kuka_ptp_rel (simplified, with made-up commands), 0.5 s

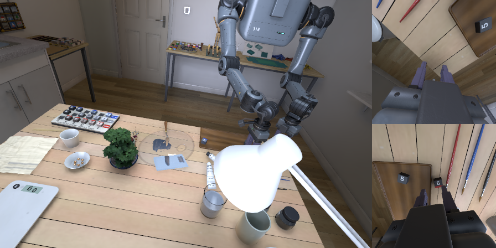R joints 32 -8 -17 53 -35 -84 -50, 558 -39 70, 0 1 -100, 97 24 1, 38. L joints 11 -5 -5 83 -40 -96 -7, 474 129 71, 1 0 -100, -79 -61 -1, 38. Torso joints 521. Base. Camera 1199 -360 616, -80 -1 -59, -10 99 13

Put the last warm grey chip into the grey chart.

R: PTP_REL {A1 2.86, A2 -0.53, A3 -0.70, A4 -4.49, A5 1.56, A6 1.90, A7 -0.95}
L: PTP_REL {A1 -0.23, A2 0.08, A3 1.16, A4 0.45, A5 -0.35, A6 -0.19, A7 -0.84}
SET_base({forward 0.0, left 0.3, turn_left 0.01})
